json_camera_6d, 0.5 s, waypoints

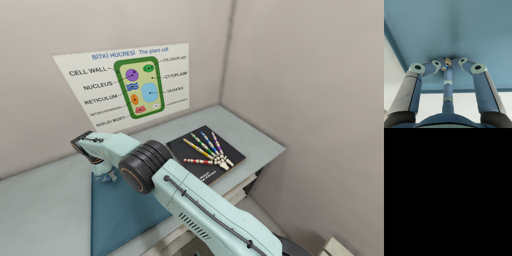R -407 250 680, 0 77 64, -5 64 -77, 13, tips 0 -15 146, 13 8 146, -11 7 145. Base. Camera 646, 0 -77 -64
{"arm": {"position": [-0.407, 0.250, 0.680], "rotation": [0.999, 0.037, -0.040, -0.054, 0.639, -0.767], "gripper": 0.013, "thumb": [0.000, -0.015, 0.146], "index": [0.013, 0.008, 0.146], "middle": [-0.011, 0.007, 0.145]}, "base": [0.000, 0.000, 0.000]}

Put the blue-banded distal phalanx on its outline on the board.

{"arm": {"position": [-0.407, 0.240, 0.671], "rotation": [0.999, 0.037, -0.040, -0.054, 0.639, -0.768], "gripper": 0.000, "thumb": [0.000, -0.012, 0.146], "index": [0.010, 0.006, 0.145], "middle": [-0.010, 0.006, 0.145]}, "base": [0.000, 0.000, 0.000]}
